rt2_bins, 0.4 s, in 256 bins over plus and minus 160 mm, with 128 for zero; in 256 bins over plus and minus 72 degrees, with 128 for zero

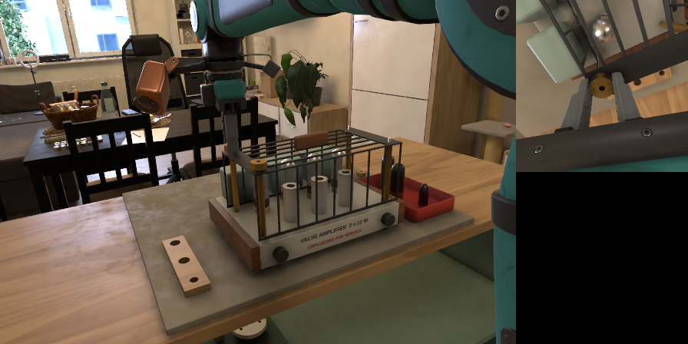R 642 -267 212, 0 0 -100, -84 55 0, 25. Camera 146 177 399, 65 -67 -35, -73 -68 -6

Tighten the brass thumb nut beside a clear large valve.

0 128 128 128 128 128 44 227
